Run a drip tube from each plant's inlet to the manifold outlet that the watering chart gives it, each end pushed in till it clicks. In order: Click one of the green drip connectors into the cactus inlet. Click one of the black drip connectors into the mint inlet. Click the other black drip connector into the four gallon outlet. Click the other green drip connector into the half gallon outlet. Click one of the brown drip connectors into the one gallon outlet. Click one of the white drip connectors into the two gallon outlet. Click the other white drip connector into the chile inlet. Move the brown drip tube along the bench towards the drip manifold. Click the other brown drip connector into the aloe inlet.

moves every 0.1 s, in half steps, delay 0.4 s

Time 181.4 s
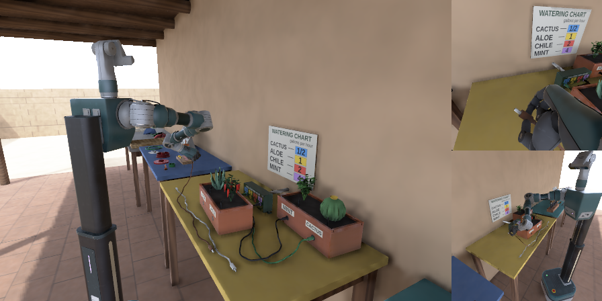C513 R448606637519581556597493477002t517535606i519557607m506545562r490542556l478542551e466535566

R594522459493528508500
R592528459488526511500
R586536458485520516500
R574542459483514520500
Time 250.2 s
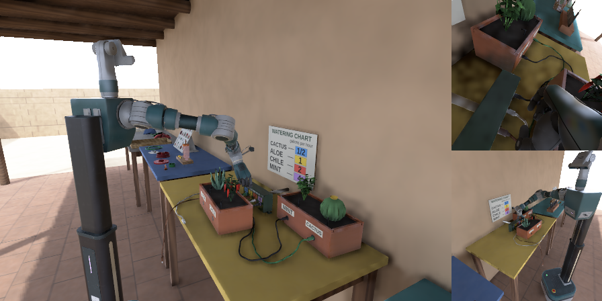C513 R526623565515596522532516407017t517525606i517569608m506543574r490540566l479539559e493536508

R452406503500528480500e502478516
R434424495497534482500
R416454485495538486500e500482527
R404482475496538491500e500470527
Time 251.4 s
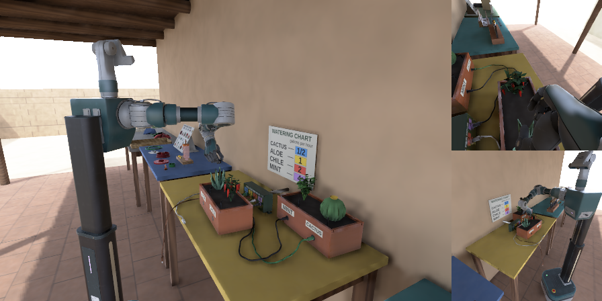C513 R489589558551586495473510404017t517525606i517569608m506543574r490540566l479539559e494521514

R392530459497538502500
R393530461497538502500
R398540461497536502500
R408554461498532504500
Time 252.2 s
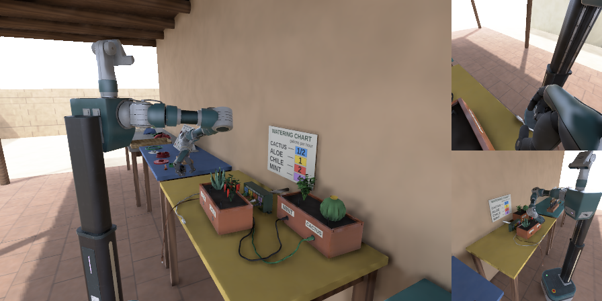C513 R446602541541585467429507429017t517525606i517569608m506543574r490540566l479539559e492528523

R505608484506498511500
R509600486507496510500
R509578488506496508500
R504550492
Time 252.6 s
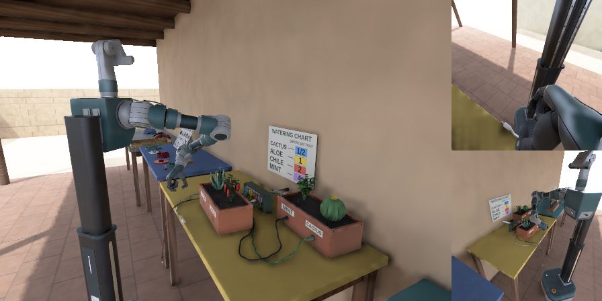C513 R438622535532588465423503437017t517525606i517569608m506543574r490540566l479539559e490538524

R500524497502498503500
hold
hold
hold
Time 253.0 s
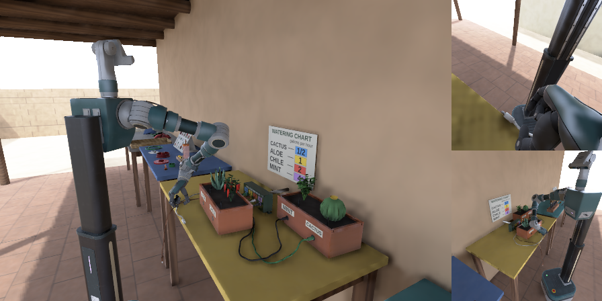C513 R440641532527591468424500435017t517525606i517569608m506543574r490540566l479539559e488546524

R503510488502508499500
R508522477502514499500
R513530468500520500500
R513532468500520500500
R511534472500518500500
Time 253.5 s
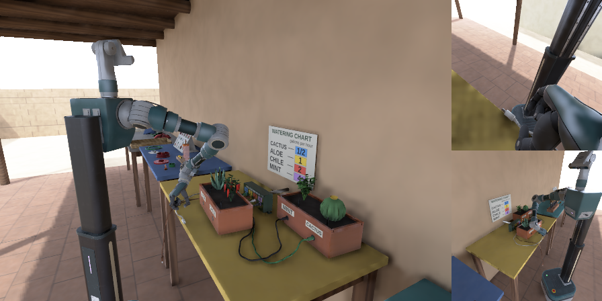C513 R440643532526591469424499434017t517525606i517569608m506543574r490540566l479539559e487548524

R506532478500514500500
R503528488
R501526494502504499500
R497524500e496508511
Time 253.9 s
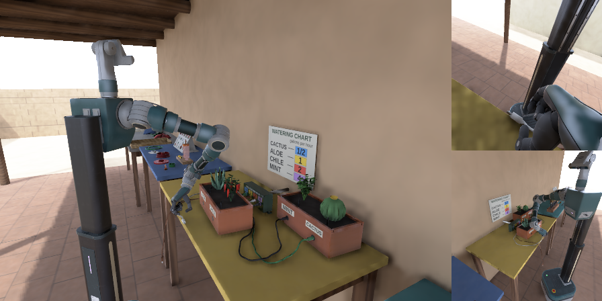C513 R443649527523591466417500444017t517525606i517569608m506543574r490540566l479539559e488549518

R497520500
R497510500
hold
hold
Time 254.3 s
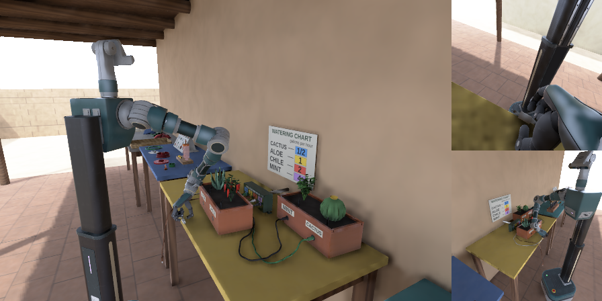C513 R444655523520591465413500450017t517525606i517569608m506543574r490540566l479539559e488551516

R500498497t499502501i500497500
R502494499t499504501i500495500
Ri501495500
Rt500503500i501495500
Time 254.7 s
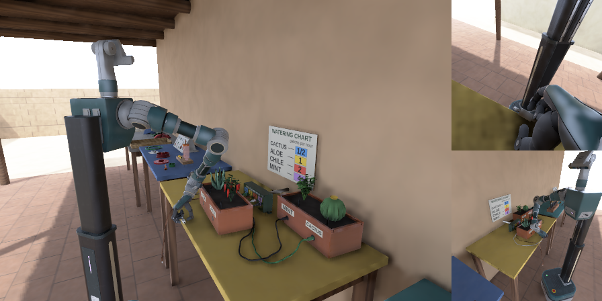C513 R444657524521591465413501450016t518525606i517569608m506543574r490540566l479539559e487552518

Rt500502500i500495500
Rt500502500i500495500
Rt500502500i500495500
Rt501503500i501494500
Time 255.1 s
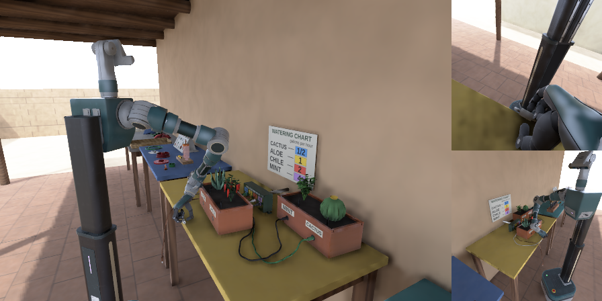C513 R444657524520591465413500450011t517528607i517565608m506543574r490540566l479539559e487551517

Rt501504500i501494500
Rt500500499i500499499
Rt500506496i501494495m500500498r500500499l500501499
R499496498t501512493i502488492m500500497r500500497l500500498
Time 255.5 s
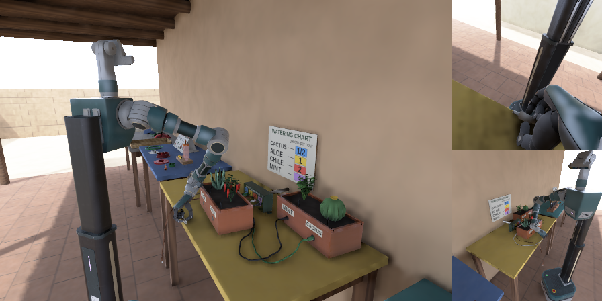C513 R444657524520591465413500450006t517531607i518559608m506543574r490540566l479539559e487551517

R499476498t502516491i503485490m500500497l501500497
R498454497500498500500t502515492m500500497r500500497l501501497
R499452496502486499500t502516492i503484490m500500497r500500497l501501497
R500462493503476498500m500500497
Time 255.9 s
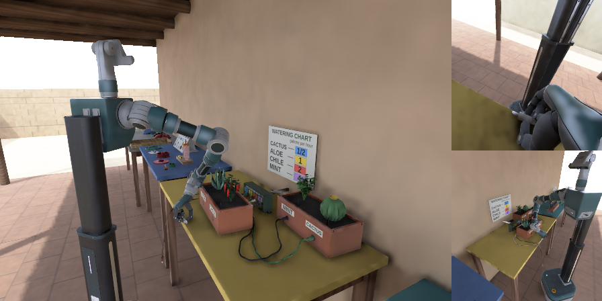C513 R444657524520591465413500450003t518532606i518557608m506543574r490540566l479539559e487551517

R500474490503468498500m500500497r500500497l500500498
R503484488503464498500
R506490488505460496500m500500497r500501497l500500498
R506492488505460496500
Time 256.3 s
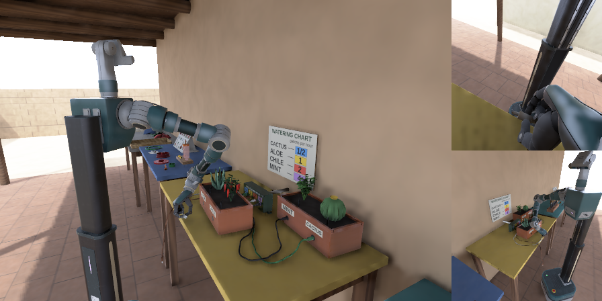C513 R445650523522592466415501447001t518534606i519557607m507543570r490540562l479540555e489547515

R506494488505462496500m500500497r500501498l500501498
R508496484506462498500
R512498483508462497500
R516502481508462497500m500501499r500501499l500501499e503502480
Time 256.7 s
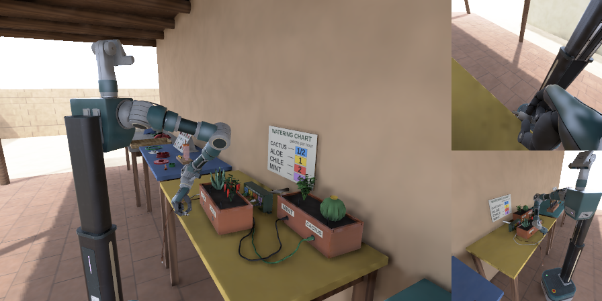C513 R446646522531592476431504428001t518534606i519556608m507543567r490540559l479540553e490546516

R520506480509462498500
R520508480507462500500e502504469
R520508480507462500500e501504464
R518508481507462500500
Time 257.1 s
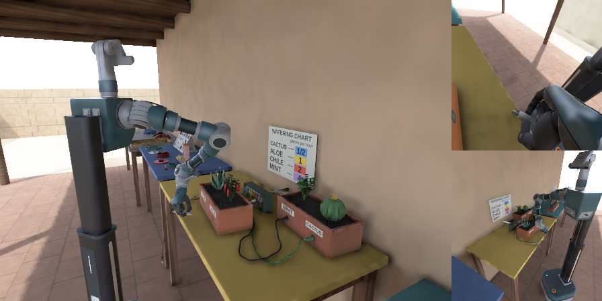C513 R449645520537592490454509412001t518534606i519556608m507543564r490541557l478541551e490546516

R515506486510462500500
R510506490508462501500e500502467
R507504492507462502500e500502467
R504504492507462502500
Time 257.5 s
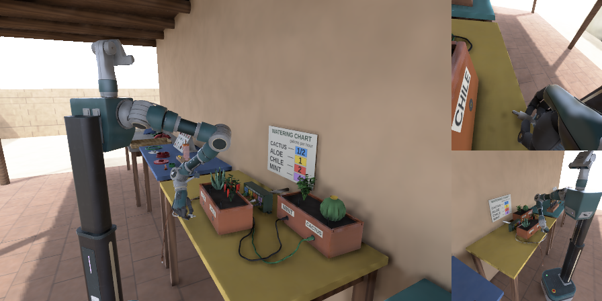C513 R454647517538592505479514403001t518534606i519556608m507544563r490542556l478542551e490547511

R500502497508462501500
R499502498507466502500
R499500498504474502500e500496477
R499500498503482500500
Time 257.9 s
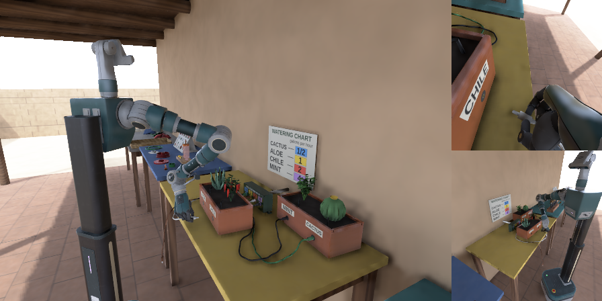C513 R457648515533592520506519402001t518534606i519556608m507544563r490542556l478542551e490547505

hold
hold
R497498500500500500500
hold
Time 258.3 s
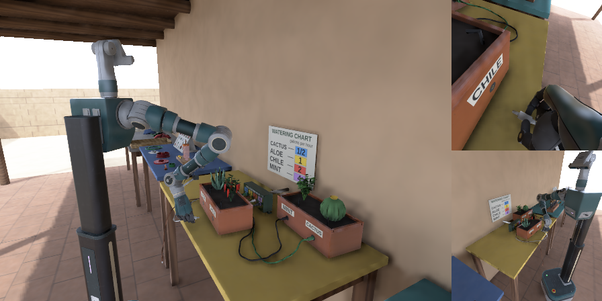C513 R457649515525592531528524407001t518534606i519556608m507544563r490542556l478542551e490547502

hold
R517500492
R536500488500498500500
R549502486
R551502484
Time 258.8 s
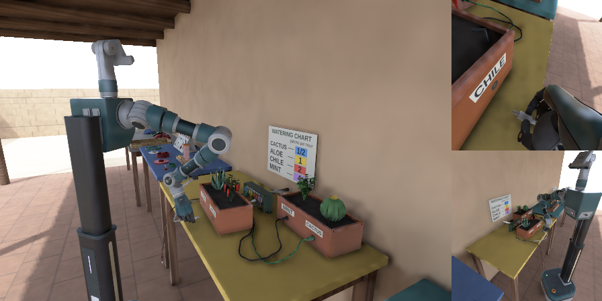C513 R457649515524591533532524408001t518534606i519556608m507544563r490542556l478542551e490547501

R545500486500498500500
R534498489
R519498496
hold
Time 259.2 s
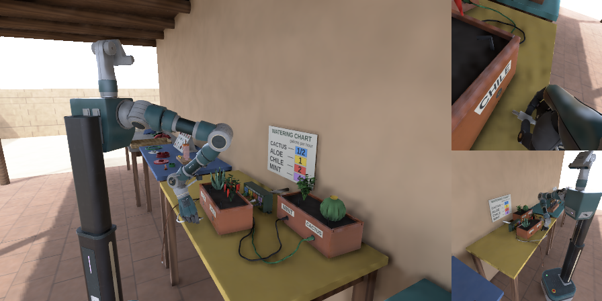C513 R463649513524591533533524409001t518534606i519556608m507544563r490542556l478542551e491543496

hold
hold
hold
hold
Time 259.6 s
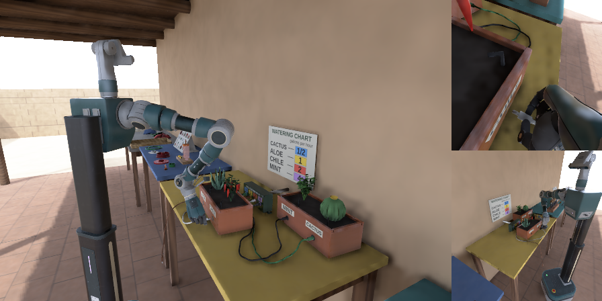C513 R471649511523592533533524409001t518534606i519556608m507544563r490542556l478542551e491538491

R503500500
R508500504
R511498504502500499500
R510498503
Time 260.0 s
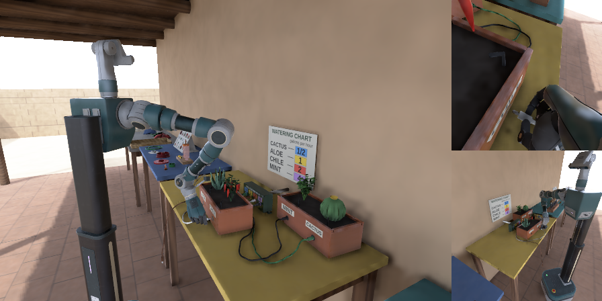C513 R471649511523592533533524409001t518534606i519556608m507544563r490542556l478542551e491538491

R506504501
R500508500
R497502502
R498494507
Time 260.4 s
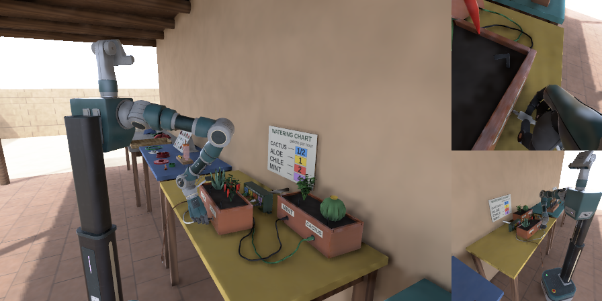C513 R473649512524591533533525409001t518534606i519556608m507544563r490542556l478542551e491537490

R498488504
R499490498
R501496494
R502504493
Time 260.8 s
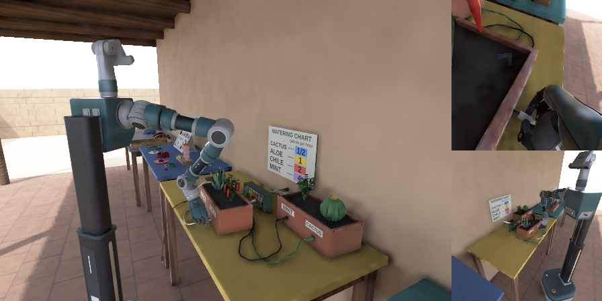C513 R474650512524591533534525409001t518534606i519556608m507544563r490542556l478542551e491538490

R500510497
R497510502
R498502504
R501494502
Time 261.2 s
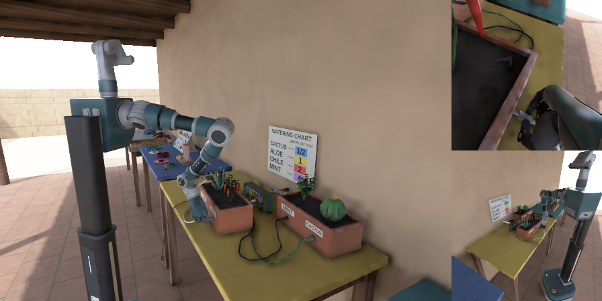C513 R474648512523591533533525409001t518534606i518556608m507544563r490542556l478542551e491536489

hold
hold
hold
R501498502t501516491i504483488r499501499
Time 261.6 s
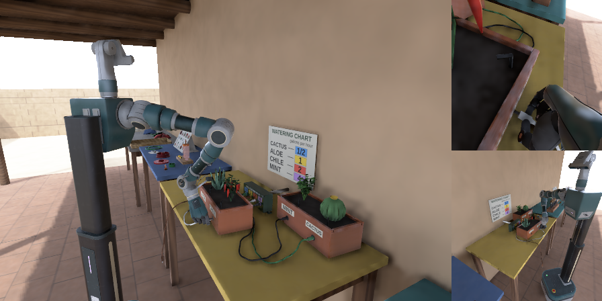C513 R474650512524591533534524409001t518534606i518556608m507544563r490542556l478542551e491538490

R504498502
R505498504
R508498504500502500500
R509498506
R512500506500502500500
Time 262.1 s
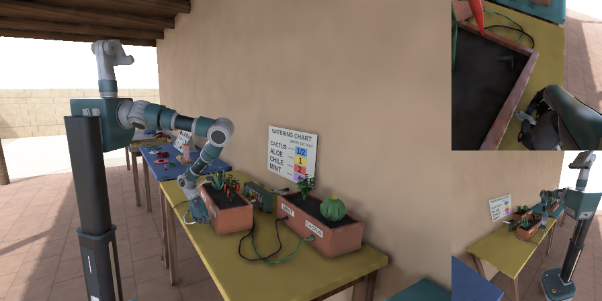C513 R474649512524591533533525409001t518534606i518556608m507544563r490542556l478542551e491537490

hold
hold
hold
R509498506496502505500
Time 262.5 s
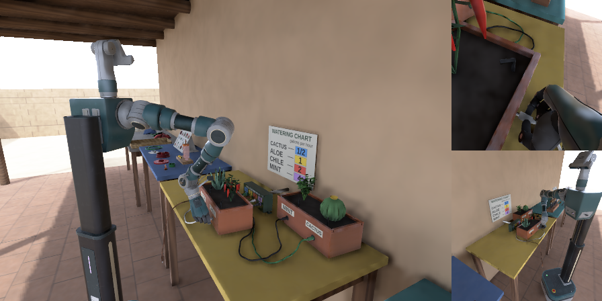C513 R475649513524591533532525409001t517535606i518556608m507544563r489543556l478542550e491536489

R513498508497500510500
R512498506500492503500
R511500504504488489500
R509504506507498482500
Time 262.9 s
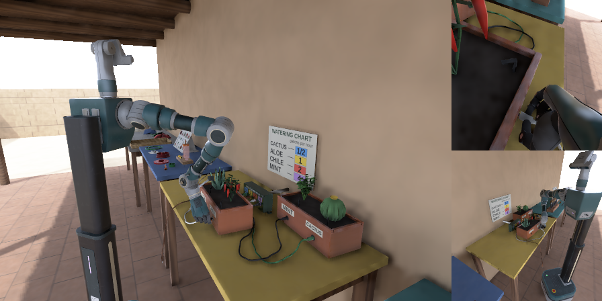C513 R476649513524591533532525408001t516535606i518557608m507544563r489543556l478542550e491536489

R509504508507510482500
R510502510502518493500
R510500510498518504500
R512498509496506511500
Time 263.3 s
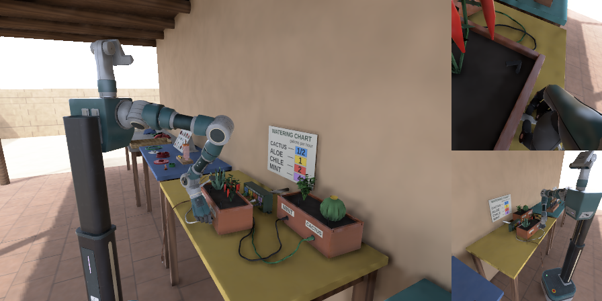C513 R476649513521592533535525410001t516535606i518557608m507544563r489543556l478542550e491535488

R512498509497492512500t505515492
R510498507499490506500
R510500507500494497500
hold
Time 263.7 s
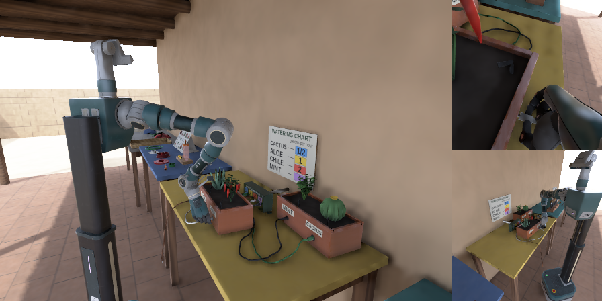C513 R476649513529590532527525407001t515535606i518557608m507544563r489543556l478542550e491537490

R506500505500498497500
hold
hold
R502500503502498496500
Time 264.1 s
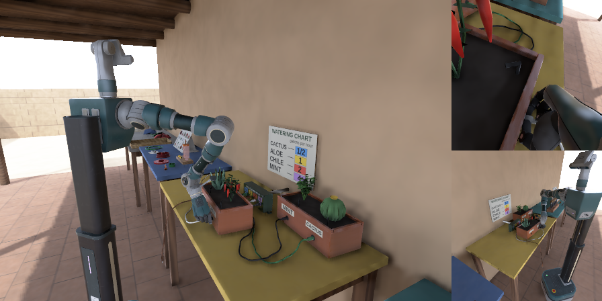C513 R477649513523592532529525408001t516535606i518557608m507544563r489543556l478542550e491535488

R500500503502498493500
R496500501502498493500
R493500500502496493500
hold
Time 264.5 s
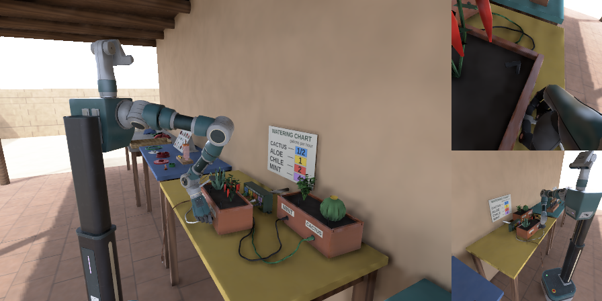C513 R477649513524592532530525408001t516535606i518556608m507544563r489543556l478542550e491536488

hold
hold
Rt501508496i502491495
Rt499500500i500499500
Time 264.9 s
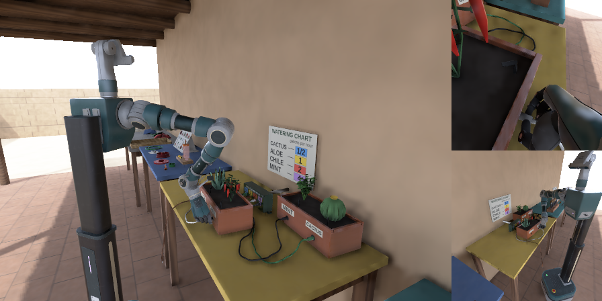C513 R477649513528590534533525409001t518534606i519556608m507544563r489543556l478542550e491537489

Rt500499500i500501500
Rt500498500i500501500
Rt500497500i500501499
Rt500497501i500502499
Rt499494500i498508499m500499504r500499504l500499503
Rt499496500i498509500m500500506
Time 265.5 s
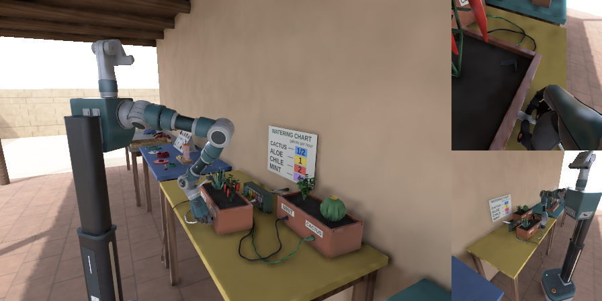C513 R477649513528590535534525409003t518534606i518558609m507544563r489543556l478542550e491537490

Rt499498500i499505500m500500506r500498507l501498506
Rm500500506l501499503
Rt500501500i500499500m500499505r500501504
Ri500499500r500500502l500500502
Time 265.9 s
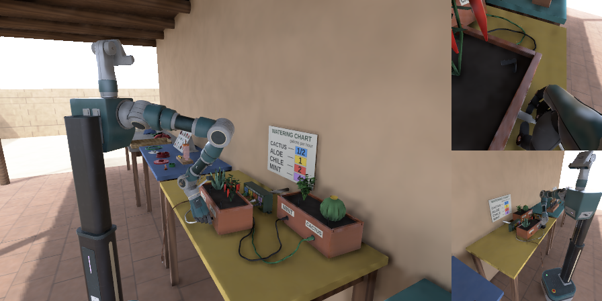C513 R476649513528590535534525409009t518529607i518562608m507544564r489543556l478541551e491537490

Rr500500502
R497498502r500499502
R494486502t500497500i500503500m500501501l501500502
R489466498
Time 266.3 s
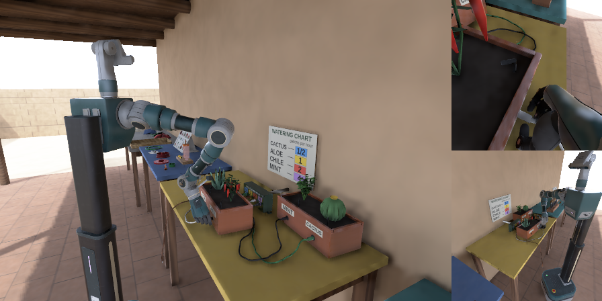C513 R476649513528590535534525409013t517527607i517567608m507543572r490541563l478540556e491537490

R479452496499506498500
R464450495495514496500
R449462496492522496500
R438480497488528497500
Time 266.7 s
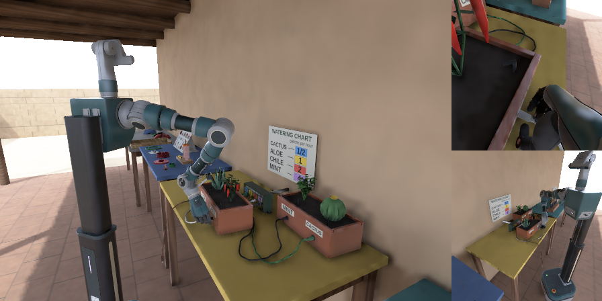C513 R476647514528590535534525409014t517527606i517568608m507543574r490541566l478540559e491537489

R433492498486532495500
R433494498485532496500
R432494496486534498500
R432494496486534498500
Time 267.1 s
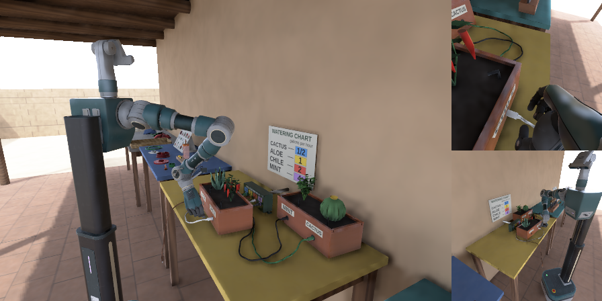C513 R468638512533590528524521405017t517525606i517569608m507544574r490540566l479540559e491535488

R435496496486532498500
R438496497486532501500
R445496496488528501500
R458496497491520502500
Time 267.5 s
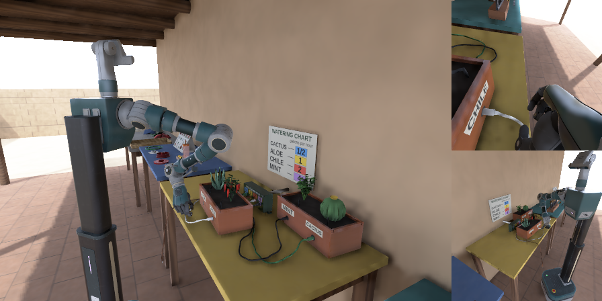C513 R455637511539591510501511401017t517525606i517569608m507544574r490540566l479540559e490545500

R473498498496512501500e496506515
hold
hold
hold
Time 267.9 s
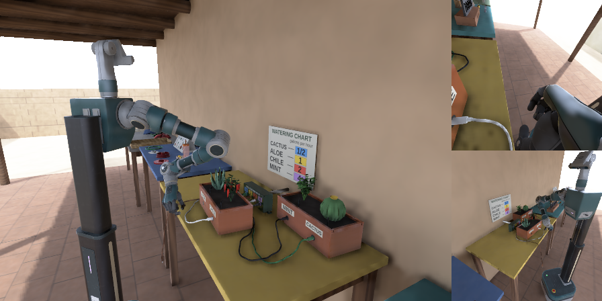C513 R443636510540591493480502402017t517525606i517569608m507544574r490540566l479540559e488553508

hold
hold
R499500498
hold
hold
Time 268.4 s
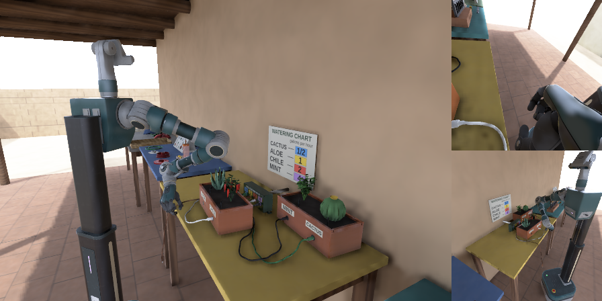C513 R441636510539591491476501403017t517525606i517569608m507544574r490540566l479540559e487554510

hold
B500500502
B499499509
B499498520
B498497531
B498496541
B498495550
B498495558
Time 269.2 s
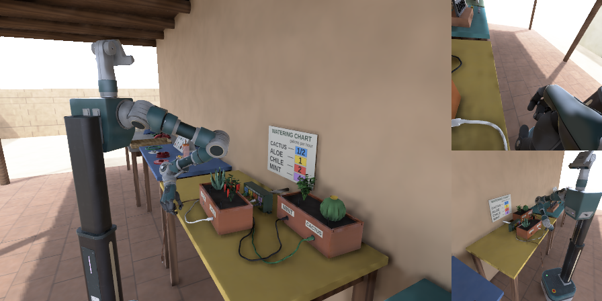C513 R441636510540591492478501402017t517525606i517569608m507544574r490540566l479540559e487553511

B497494565
B496494571
B496493577
B496493580
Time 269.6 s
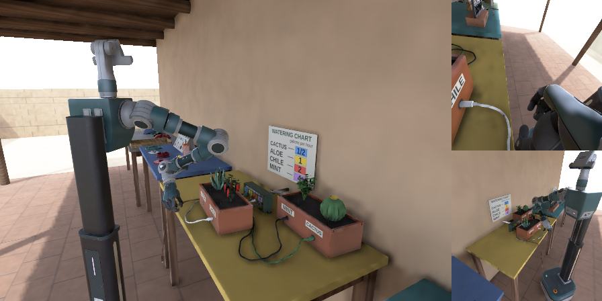C513 R442636518540591497490501400017t517525606i517569608m507544574r490540566l479540559e487553523

B496492583
B496492584
B496492584
B497493581
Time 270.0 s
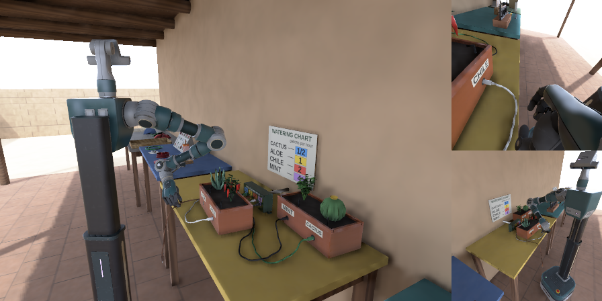C513 R439636532540591505511501401017t517525606i517569608m507544574r490540566l479540559e483553545

B497493578
B497493574
B496493569
B497494562
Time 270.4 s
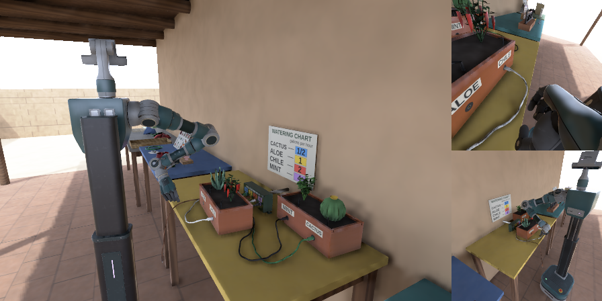C513 R433636546538591515535501406017t517525606i517569608m507544574r490540566l479540559e473553569

B497495553
B498496544
B498497535
B499498526
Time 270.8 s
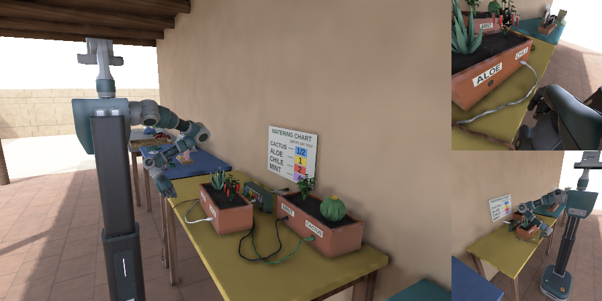C513 R426636558534591522554501416017t517525606i517569608m507544574r490540566l479540559e459553589

B499499515
hold
hold
hold
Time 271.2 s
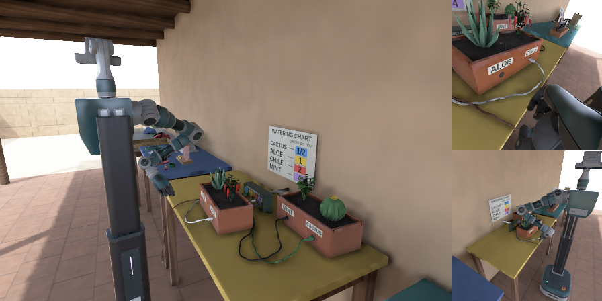C513 R420636563531591526564500423017t517525606i517569608m507544574r490540566l479540559e448553600

hold
hold
R510516503500502500500t500501500i500499500
R523534508t500503499i500497499m500500499r500500499
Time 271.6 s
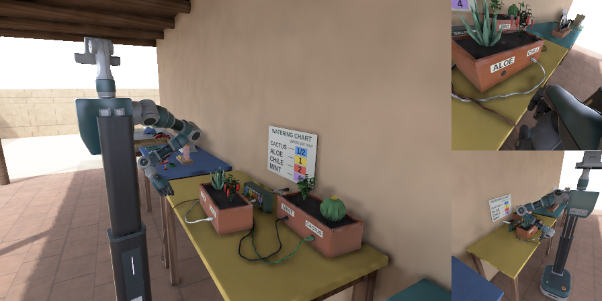C513 R419636564530591527565501424017t517525606i517569608m507544574r490540566l479540559e446553601

R534550512500504500500t500502500i500498500m499500500r501500500
R538554514500506500500t500502499i500498499
R535554514t500500501i500500501r500500501
R527550510500504500500t500501500i500498500r499500500
R516540505t500499500i500500501
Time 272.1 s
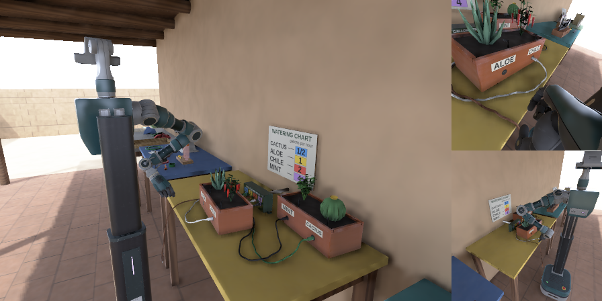C513 R421639565531591526564500423015t517526606i517568608m507544574r490540566l479540559e447553601

R507532502
R502528499t500499500
R500524497
R499514496
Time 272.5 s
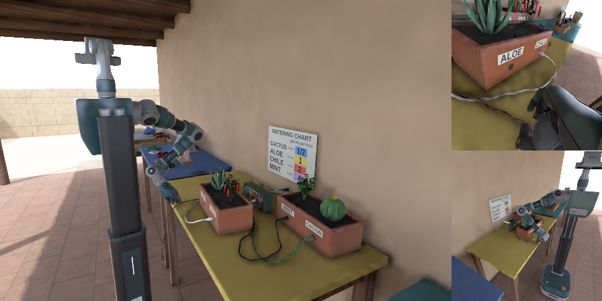C513 R429651568532591525561500421013t517527606i517567608m506544574r490540566l479540559e449555599

hold
R499504498
Ri499501500
Rt500503500i500498500
